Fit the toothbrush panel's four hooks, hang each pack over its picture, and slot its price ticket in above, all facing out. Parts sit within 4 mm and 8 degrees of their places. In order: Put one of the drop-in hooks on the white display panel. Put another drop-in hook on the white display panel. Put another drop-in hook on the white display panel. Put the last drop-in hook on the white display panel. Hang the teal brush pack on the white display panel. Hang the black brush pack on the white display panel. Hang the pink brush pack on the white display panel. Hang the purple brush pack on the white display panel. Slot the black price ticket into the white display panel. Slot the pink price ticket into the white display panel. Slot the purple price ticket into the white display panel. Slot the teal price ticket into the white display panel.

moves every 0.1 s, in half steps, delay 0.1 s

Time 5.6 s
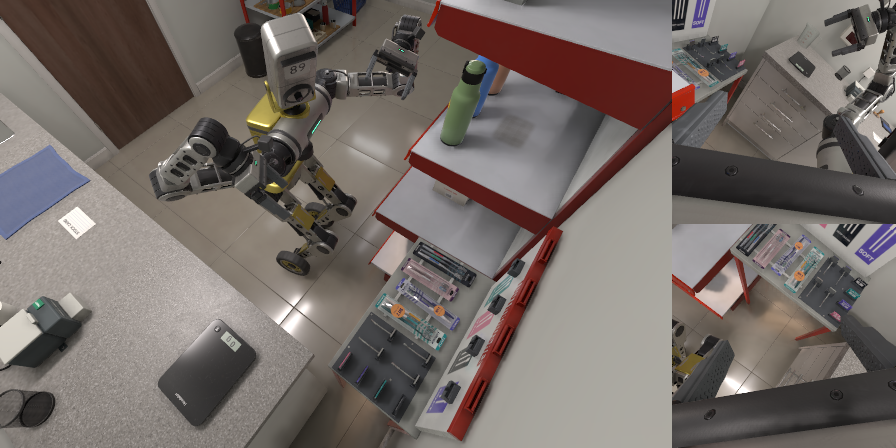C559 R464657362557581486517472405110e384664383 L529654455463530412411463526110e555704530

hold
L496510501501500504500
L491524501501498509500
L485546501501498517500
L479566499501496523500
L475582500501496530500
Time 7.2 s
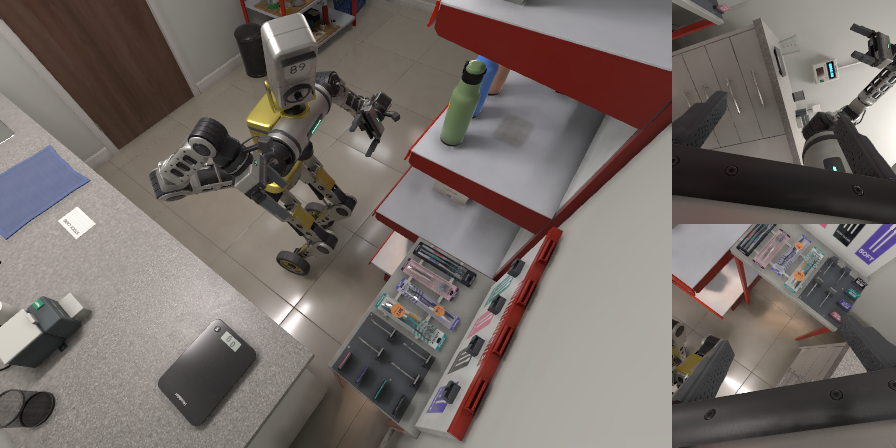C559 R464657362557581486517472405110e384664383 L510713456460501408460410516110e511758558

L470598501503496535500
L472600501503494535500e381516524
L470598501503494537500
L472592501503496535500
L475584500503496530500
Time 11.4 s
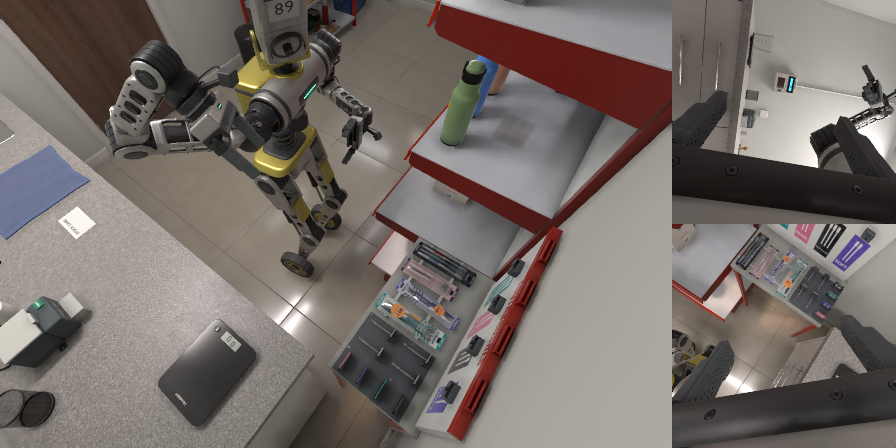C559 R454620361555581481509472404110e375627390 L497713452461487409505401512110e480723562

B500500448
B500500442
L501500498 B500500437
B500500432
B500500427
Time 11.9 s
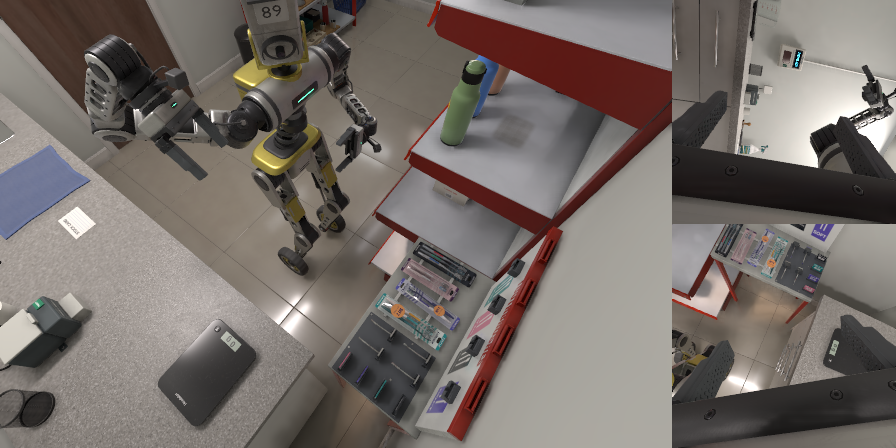C559 R429620362550581470489472405110e357627408 L491713442442487419507401510110e498723552

B500500423
B500500420
R498500499 B500500418
B500500416
B500500415
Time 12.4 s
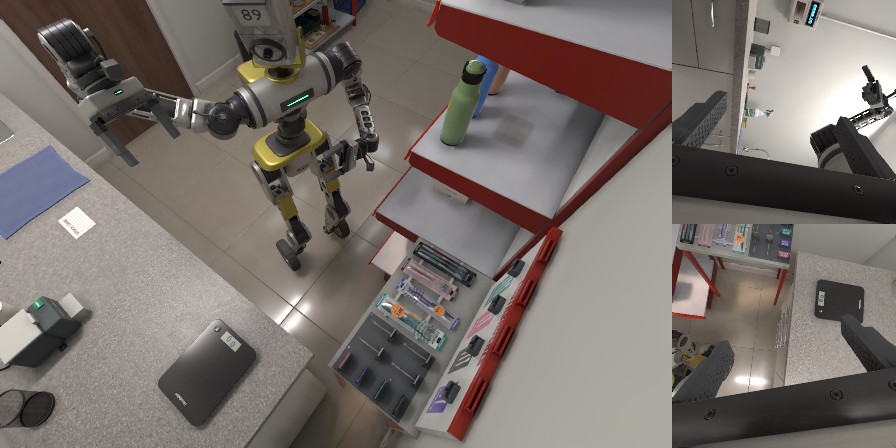C559 R396620372540581457461472412110e340627438 L478713431422487439510401508110e517723534

B500500415
B500500415
L499500502 B500500416
B500500418
B500500421
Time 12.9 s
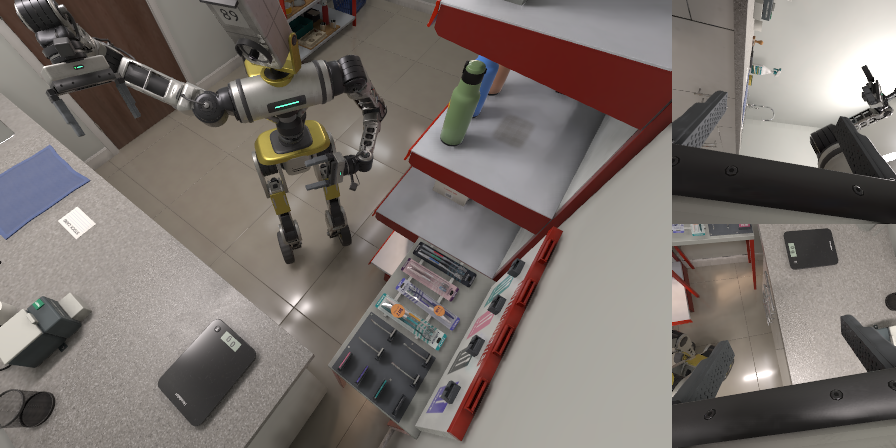C559 R365620394524581447436472428110e333627473 L462713424407487467512401504110e531723510

B500500424
R502500501 B500500428
B500500433
B500500438
B500500443
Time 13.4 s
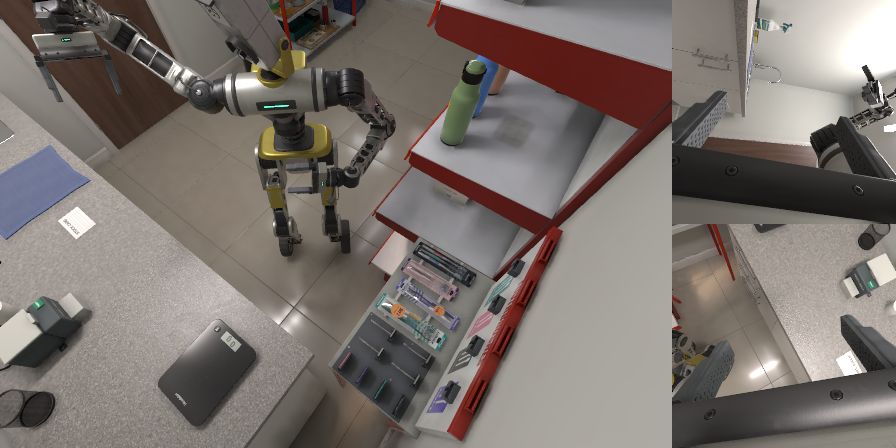C559 R346620419509581442419472448110e335627503 L446713423401487493513401501110e536723487

B500500449
B500500455
R501500498 B500500462
B500500470
B500500478
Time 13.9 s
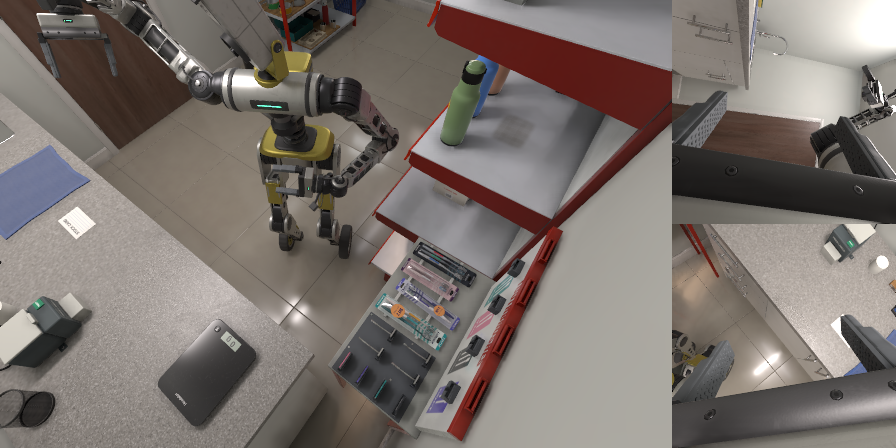C559 R337620437499581442412472463110e340627521 L437713424401487510513401499110e537723473

B500500485
R501500498 B500500493
L501500498 B505500503
B516500518
B531501534
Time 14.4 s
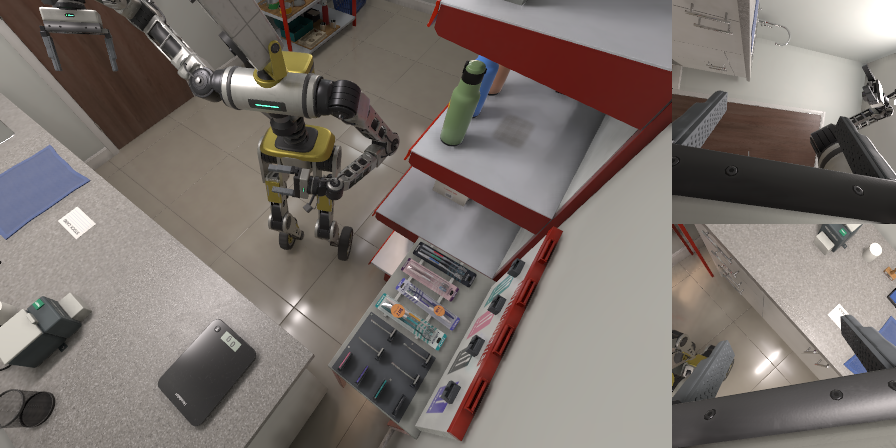C559 R336620439497581441411472465110e340627519 L435713423402487513513401499110e536723470

R499502491 B544502548
L501500496 B554503558
R502500494 L503500499 B559503564
B561503565
B558503562
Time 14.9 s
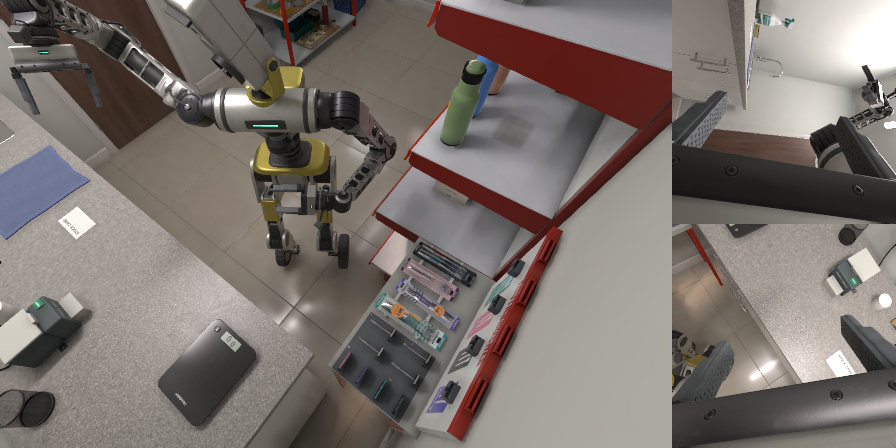C559 R343620391509581442419472448110e331626467 L443713395401487493513401501110e533723461

B551503555
B540502545
R500498506 B527501530
B512501514
R498498508 L497498503 B502501506
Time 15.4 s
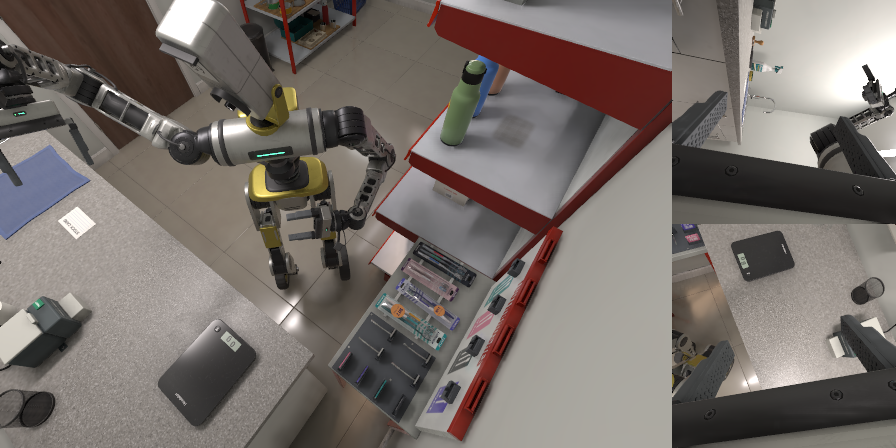C559 R356620352518581445429472435110e331626432 L454713373404487477512401503110e531723455

B499500509
B500500518
B501500527
B502500536
L502500501 B503500544
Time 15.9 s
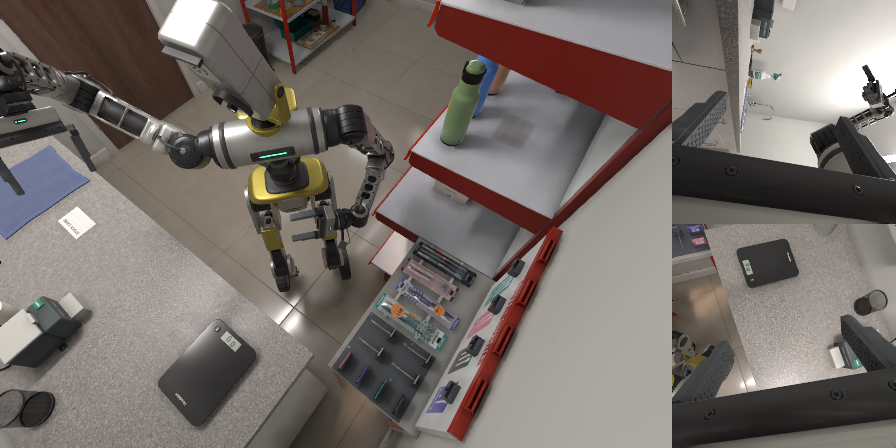C559 R361620348522581446433472431110e331626423 L458713374405487471512401504110e529723461

R501500498 B503500551
B503500557
B504500563
B504500569
B504500574
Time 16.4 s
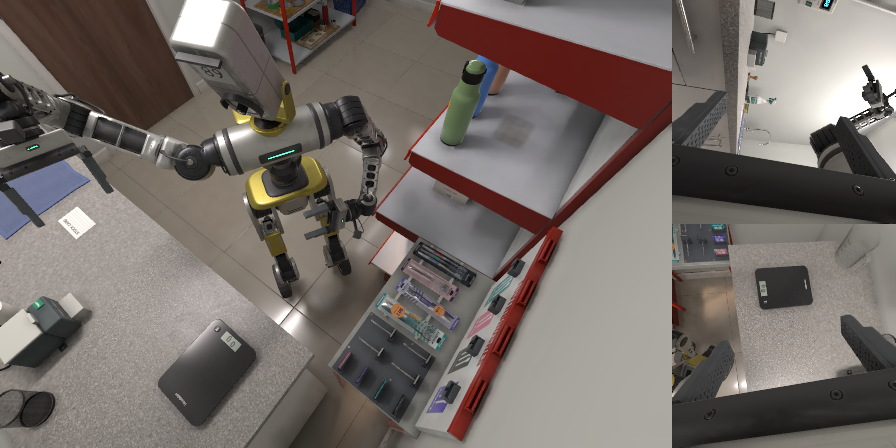C559 R380620330532581452449472419110e336626397 L470713376413487452511401506110e521723477

B504500577
R502500501 B504500580
L500500500500498500500 B504500582
B504501584
B504501584
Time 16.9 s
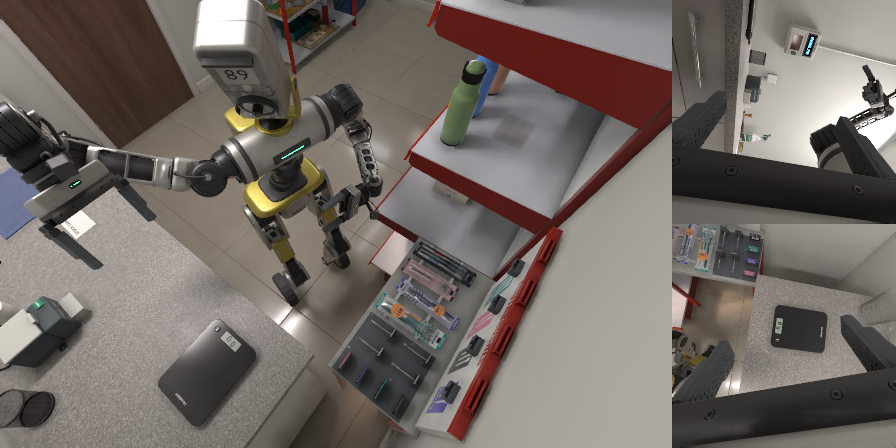C559 R413620313545581463475472407110e351626363 L485713383432487428509401509110e504723495

B504500584
B504500582
B504500579
B504501576
B503500572
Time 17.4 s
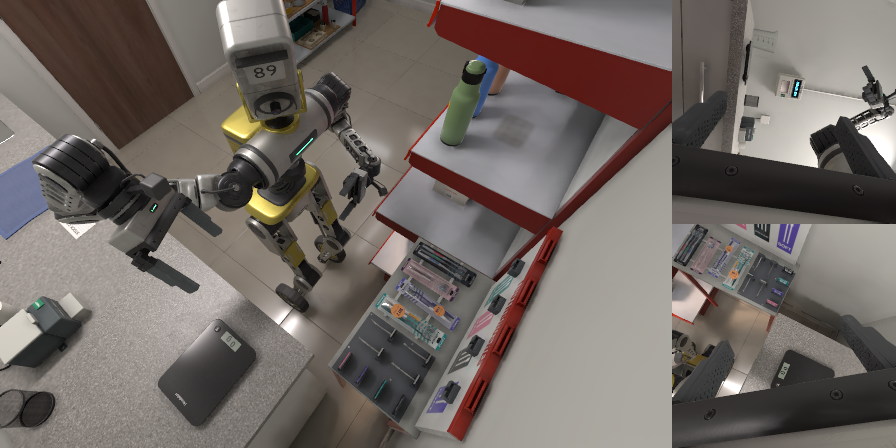C559 R450620306554581479504472404110e376626336 L497713395457487411505401511110e482723507

B503500568
R498500499 B503500562
R498500499 B503500556
B503500548
B502500541
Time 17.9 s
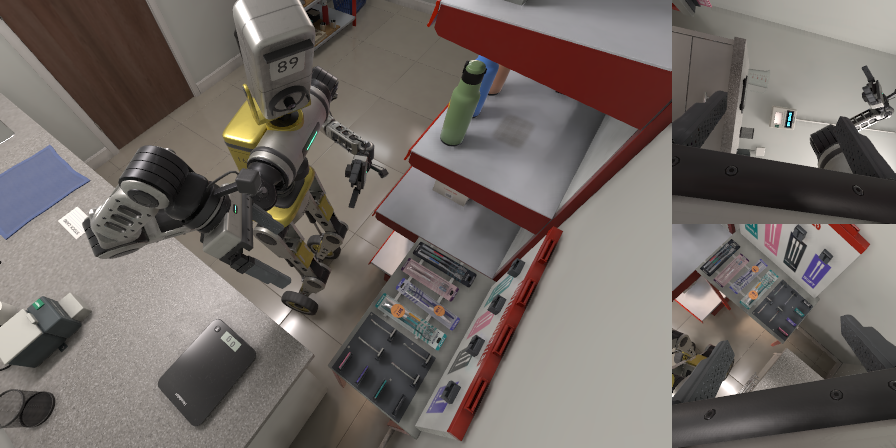C559 R479620309558581492526472408110e399626321 L504713407479487403503401512110e465723512

R498500499 B502500533
L498500499500502500500 B501500525
B501500517
R498500499 B500500508
L500500500
